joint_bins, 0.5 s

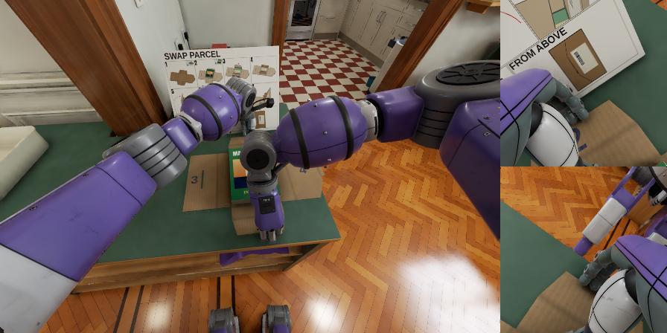R joints 116 25 -112 113 -78 78 79, 341 -67 24, 25 -5 -97, -96 -12 -24, 60, tips 15 10 124, 21 84 125, 4 86 125, -12 84 122. L joints 96 -1 -64 41 45 -68 43, 662 -34 25, -23 -11 -97, -97 0 24, 60, tips 15 -10 124, 21 -83 125, 4 -87 126, -12 -83 122. Torso joints 402. Base. Camera 170 -4 474, 61 -3 -79, -5 -100 0

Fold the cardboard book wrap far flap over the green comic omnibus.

132 129 133 125 134 133 122 127 128 128 128 128 128 128 127 125 128 128 128 128 127 136 128 152 127 113 138 125 128 128 128 128 128 128 128 132 127 128 128 128 128 128 128 128
